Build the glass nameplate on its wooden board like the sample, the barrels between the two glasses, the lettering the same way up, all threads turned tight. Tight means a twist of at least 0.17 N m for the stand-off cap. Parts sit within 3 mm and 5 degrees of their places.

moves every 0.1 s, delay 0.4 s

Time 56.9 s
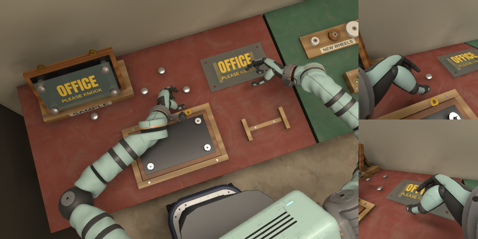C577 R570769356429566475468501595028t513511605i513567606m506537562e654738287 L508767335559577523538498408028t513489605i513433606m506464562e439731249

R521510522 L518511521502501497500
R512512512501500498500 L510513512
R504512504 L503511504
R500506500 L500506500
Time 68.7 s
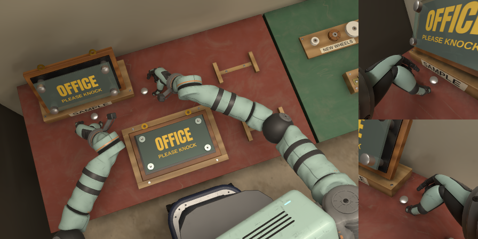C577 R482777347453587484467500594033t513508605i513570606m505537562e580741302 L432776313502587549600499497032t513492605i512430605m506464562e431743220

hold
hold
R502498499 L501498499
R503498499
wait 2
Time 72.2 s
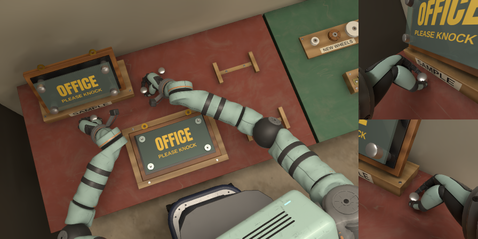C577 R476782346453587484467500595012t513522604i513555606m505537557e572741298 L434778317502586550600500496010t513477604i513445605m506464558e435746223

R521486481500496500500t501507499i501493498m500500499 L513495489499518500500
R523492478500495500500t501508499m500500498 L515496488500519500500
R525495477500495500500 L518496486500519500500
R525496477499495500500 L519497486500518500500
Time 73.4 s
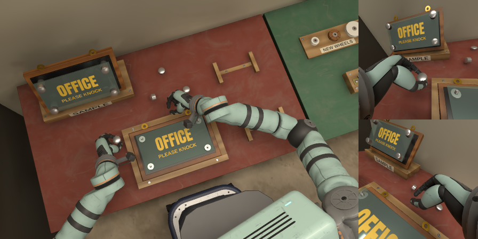C577 R500768323456587477452499588001t513529603i514548604m506537554e601750300 L457767296534587537573500432011t513477604i513445605m506463554e425734198

R501499500500500500500t500504500i501494500 L501499500500500500500
Rt500504500i501495500 L501498499
R501498499t500503500i500495499
Rt500504500i500497499
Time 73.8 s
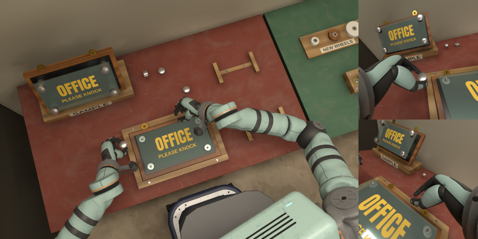C577 R506768318457587475450500586001t513529604i513549606m506537562e608751299 L461767293538587532563501423011t513477604i513445605m506463554e423730195

Rt500504500
Rt500503499i501495499m500500499
Rt500503498i501494498m500500497 L503498498500502500500
Rt500503498 L506498496500504500500
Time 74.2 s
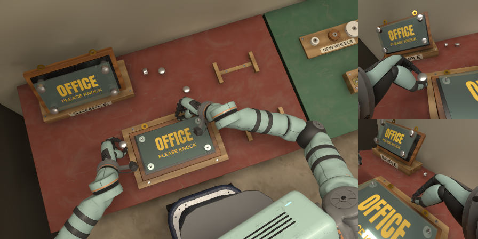C577 R506768318457587475450500586000t513533604i514543606m506537563e608751299 L461767293538587532563501423011t513477604i513445605m506463554e423730195

Rt501504499m500500497 L509498494500507500500
Rt501505499i500498499 L512498492500511500500
Ri500499500 L515498490500514500500
Rt500505499i500501500m500499501 L517497488500515500500
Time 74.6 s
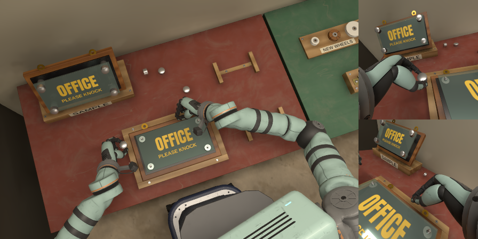C577 R505768318457587475450500586000t512533604i514541605m506537561e608751299 L461767293539587531562500421011t513477604i513445605m506463554e423730195

Rt500504499 L518497487500516500500
Rt501506498i501497499 L518498488500517500500t502494499i500506498
Rt500504499i500499500 L517498489500517500500
Rt500503499 L516498489500517499500
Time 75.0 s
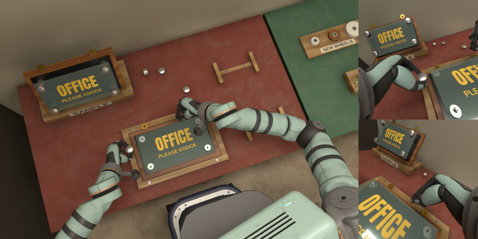C577 R505768318457587475450500586000t512532605i514541605m506537559e608751299 L467767289544587524547501412011t513477604i513445605m506463554e422726193

Rt501505498i501498499 L515499490499517499500
Rt501505498m500501499 L512499492499516500500
L511500493500513500500
Rm500500498 L512502492500510500500
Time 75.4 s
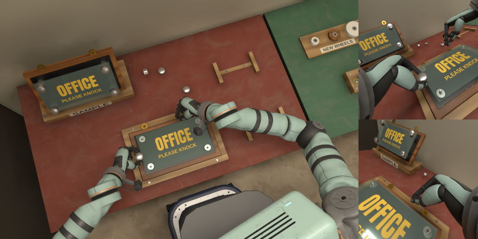C577 R505768318457587475450500586000t512533605i514542605m506536560e608751299 L474766283548587512523501403011t514477604i513445605m506463554e420720193

L511504492
Rm500500499 L509506494
L505504496
Rt500503499
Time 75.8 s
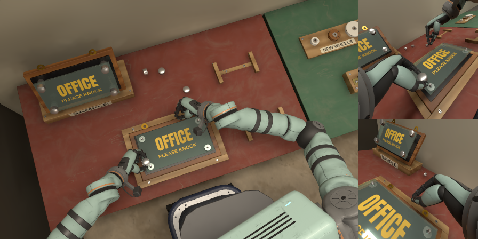C577 R505768318457587475450500586000t513534604i515543605m506537559e608751299 L480767280550587501501500400011t514477604i513445605m506463554e418715195

L501499500
hold
Lt499494499
L501499499501501500500
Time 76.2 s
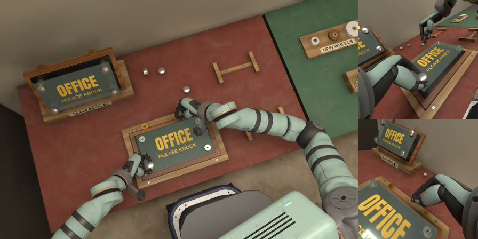C577 R505768318457587475450500586000t513534604i515543605m506537558e608751299 L482770278550587499498500400011t514477604i513445605m506463554e419717195

L501501499
L501502499501500500500
L501502499502500500500
L501503499
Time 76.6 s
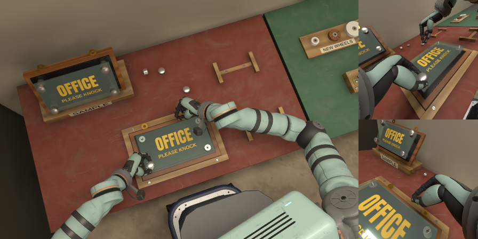C577 R505768318457587475450500586000t512534604i515543605m506537558e608751299 L482770278550587499498500400011t514477605i513445605m506463554e419717195

L501503500
L501503500
L501503499
Ri500497499 L502501500500506501500
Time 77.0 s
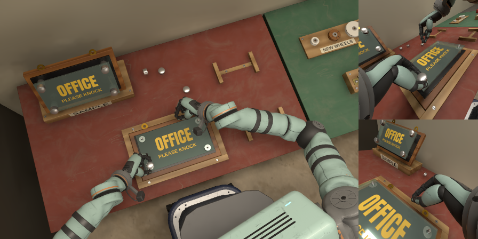C577 R505768318457587475450500586000t512534604i515543605m506537558e608751299 L482771278550586501497502400011t513477605i513445605m506463554e419718194

L502500500500514501500
L501500501500517500500
L501499502500517500500
L501498501500514500500
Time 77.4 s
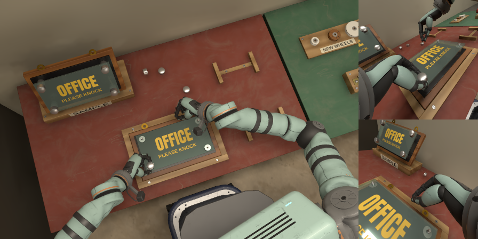C577 R505768318457587475450500586000t512534604i515543605m506537558e608751299 L482773278550587500496502400010t513477605i513445605m506463554e420720194

L501498500500510500500
L501499500500506500500
L501499500500503500500
hold
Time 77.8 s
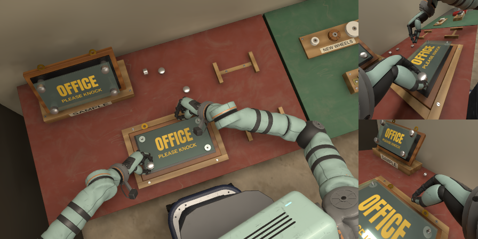C577 R505768318457587475450500586000t512534604i515543605m506537558e608751299 L482773278548587488472502404011t514478605i513446605m506463554e418715200

hold
R504499504500501500500t500502499 L501498499t499495498i501504499
R507499510500502500500t500496500i500504501m500500501 Lt499498500i500502500
R510500518500503500500t500483501i499518502m500500503 Lt500501500i500499500
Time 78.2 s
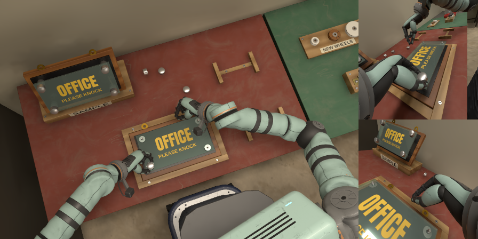C577 R505768318457587475450500586000t512534604i515543605m506537558e608751299 L482773278547587484464502407011t514478605i513446605m506463554e418716202

R513500525500505500500t500474501i498527501m500500504 L502499500t500502500
R517501531500506500500t500476500i498524499m500500504 Lt500502500i500498500
R520501536500507500500t500486499 L501497499t500502500i500498500
R521502538500508501500 L500497499t500505500i500495500m500500501
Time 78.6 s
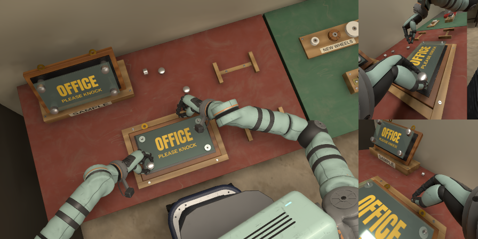C577 R507768321456587476451500587000t512532604i515545606m506537558e609751299 L482773278547587484464502407011t514478605i513445605m506463554e418716202

R520504537500509500500i500501500 L499497499t499509500i500491500m500501504
R517510531501507500500 L497495498t499507500m500500505
R512515522501503500500i500499500 L496493497m499500505
R507515511t501501501 L495492497i500498500m499500504
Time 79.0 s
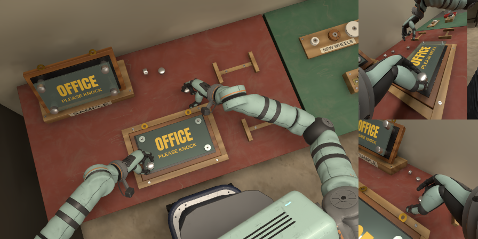C577 R514769337454587480460500592033t512508604i513571606m506537562e613749301 L482773278547587484464502407015t514480605i513443605m506463554e418716202

R503512503 L494491497
R502506500 L493490497m500500502
R501501499 L493490497
R501499499500501500500 L494491497
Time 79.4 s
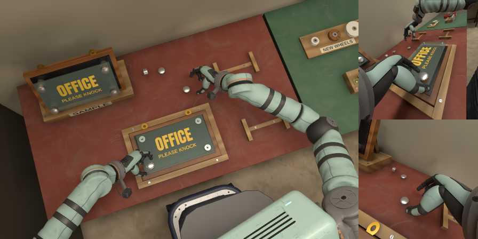C577 R520775349453587483467500594034t512507604i513571606m506537563e615748301 L481771278547587484464503407026t513488605i513434605m505463560e418714201

L495492497
L497494498
L498496498
hold
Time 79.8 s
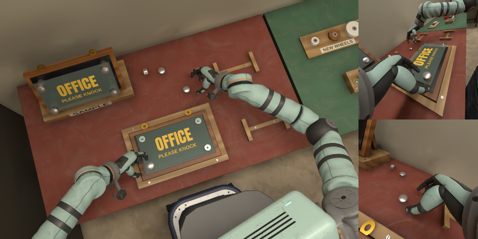C577 R521778350453587484467500595033t513508605i513571606m506537563e615749300 L477768276547587484464503407027t513488605i513434605m505463562e417710199

hold
hold
R490506496t500503500i500496500
R480514493
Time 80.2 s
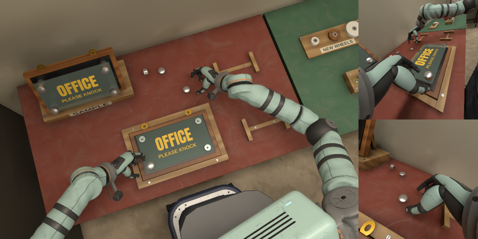C577 R521778350453587484468500595033t513508605i513571606m506537563e615749300 L475766276547587484464502407027t513488605i513434605m505463562e417708197

R483513494i500496500
R490508496t500503500i500495500
R497506497t500503500
R500504498t500504500
R501502499t500501499i500497499
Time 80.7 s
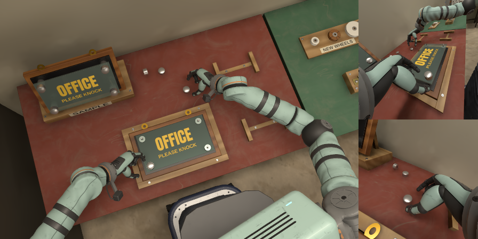C577 R516781348453587484468500595030t513510605i513568606m506537563e611750299 L476766276547587484464502407027t513488605i513434605m505463562e417708197

Rt500505499i500494499m500500498
Rt500501500i500499500m499500500
Rt499501500i499502500 L501498499
Rt499501500i499499500m500500501
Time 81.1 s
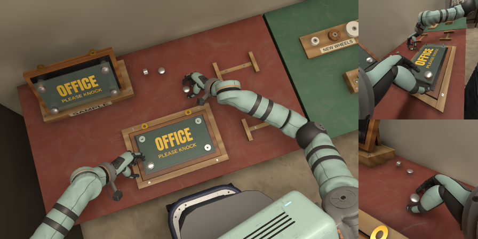C577 R513785347453587484468500595025t513513605i513564606m506537563e608752298 L475766276547587484464502407027t513488605i513434605m505463562e417708197

R502500500t500505500i500495500
R502501500t500505500i500495500
Rt500505500i500495500
R501499499t500504500i500495500
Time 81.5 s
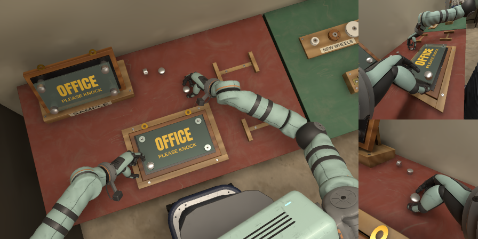C577 R513785347453587484468500595021t513515604i513562605m505537562e608752298 L475766276547587484464502407027t513488605i513434605m505463562e417708197

Rt500504500i500495500
Rt500504500i500497500
Rt500503499i501497499
Rt500506498i501493498m500500497
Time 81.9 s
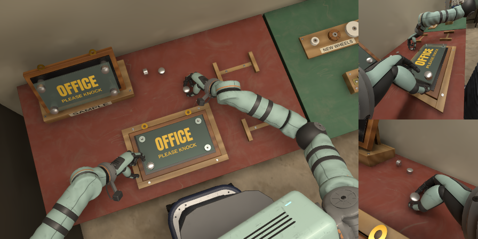C577 R513786347453587484468500595013t513521604i513556605m505537562e608752298 L475766276547587484464502407027t513488605i513434605m505463562e417708197

R501498500
R501492499t500507498i501493498
R501484499m500500497
R502474497t501507499
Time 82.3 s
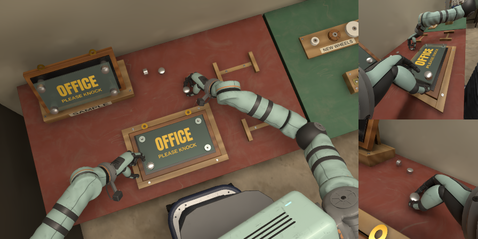C577 R513786347453587484468500595011t513522605i513555605m505537562e608752298 L475766276547587484464502407027t513488605i513434605m505463562e417708197

R503467491m500500497
R507468478
R512472466m500500497
R515481457500499501500e520506491
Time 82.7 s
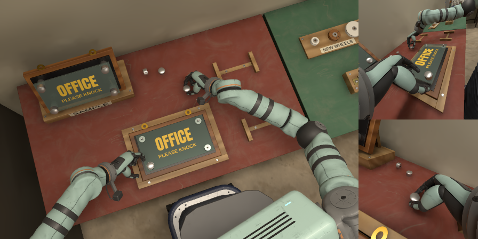C577 R514782347453587484468500595010t513522604i513554605m505537558e609751299 L475766276547587484464502407027t513488605i513434605m505463562e417708197

R516490454e520509488
R514496456e516510486
R512499463
R508504475
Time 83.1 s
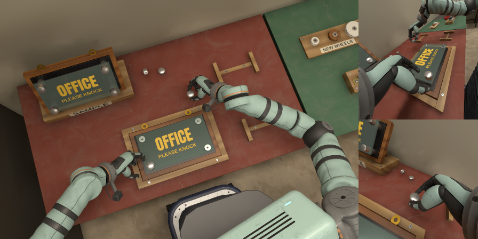C577 R517769336453587484468500595010t513522604i513554605m506537555e613751299 L475766276547587484464502407027t513488605i513434605m505463562e417708197

R505507486
R502504494
R501501498
hold
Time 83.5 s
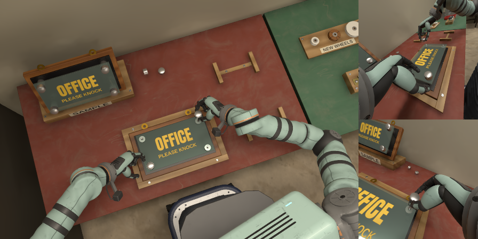C577 R523768319452586484468499595010t513522604i513554605m506537554e621755293 L475766276547587484464502407027t513488605i513434605m505463562e417708197

hold
R501500500500500499500
R500502500500500498500
R500503500
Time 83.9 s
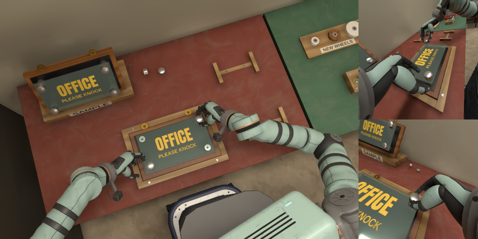C577 R524770317452586484467500595010t513522604i513554605m506537554e622757290 L475766276547587484464502407027t513488605i513434605m505463562e417708197

R500503500
R501503499
R501504499500501500500
R501502499500508500500
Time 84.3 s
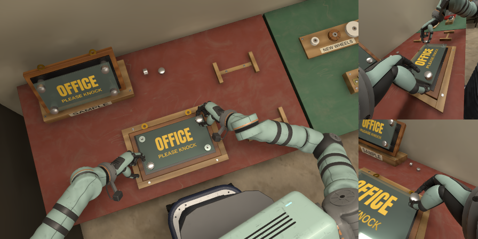C577 R523771317454587484467500595010t513522604i513554605m506537554e622757290 L475766276547587484464502407027t513488605i513434605m505463562e417708197

R502500498500514500500
R501500498500517500500
R501500498500518500500
R502499498500514500500
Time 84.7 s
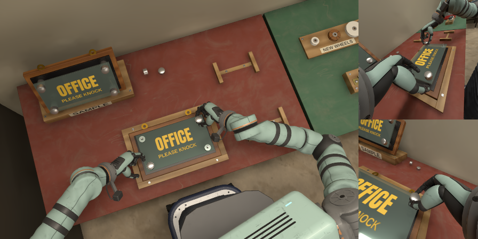C577 R523773317454587485470501595010t513522604i513554605m506537554e622758290 L475766276547587484464502407027t513488605i513434605m505463562e417708197

R501499498500510500500 L501498500
R501499499501506500500
R501499499501503500500
hold
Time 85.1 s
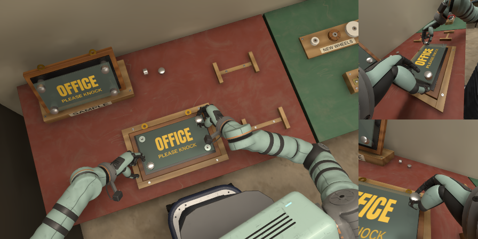C577 R523773317451587496494501600010t513523604i513554605m506537554e615763283 L475766276547587484464502407027t513488605i513434605m505463562e417708197

hold
Rt501505499i500495499 L502499506500499500500t499502500i500497501
R501498500t501502500i500498500e500498504 L502499514500496500500t499504500i500495501
R501499500t500499500i500501500e500498504 L503500525500492500500t500504500i500496500
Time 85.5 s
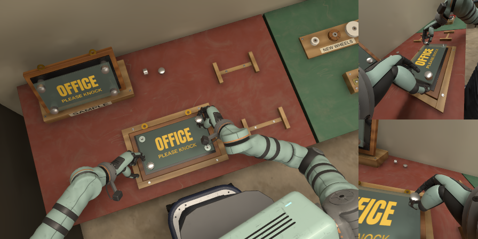C577 R523773317451587501502500600010t513523604i513554605m506537554e612766280 L475766276547587484464502407027t513488605i513434605m505463562e417708198

Rt500499500i500501500 L505501534500490501500
Rt500498500i500502500 L506501541500487501500
Rt500498500i500503500 L506500547500485500500
R502498499t500494500i500506500m500500501 L507500550500485500500
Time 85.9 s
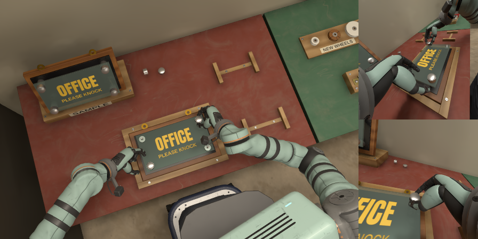C577 R523773317451587501502500600011t513522605i513555605m506537554e612766281 L476766280548586486468502405031t513490605i512430606m505463562e417709200

Rt500491500i500509500m500500504 L507501550500485500500
R503497500t500493500i500508500m500500505 L506501550500484501500
R503496500m500500505 L507501549500484501500
R504496500m500500504 L507501550501484501500
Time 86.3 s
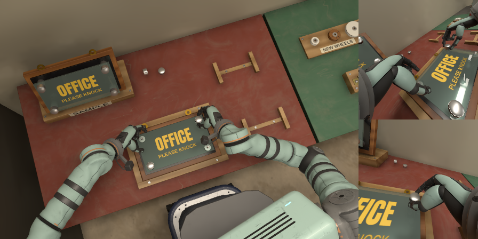C577 R523773317451587501502500600015t513520605i513557605m506537554e612766281 L478767300550586495487501401033t513492605i512429605m505463562e419716213

R504495500 L506501550501484501500
R504495501m500500502 L506501549500484500500
R505495501 L507501548500484500500
R505494500 L506501545501483501500
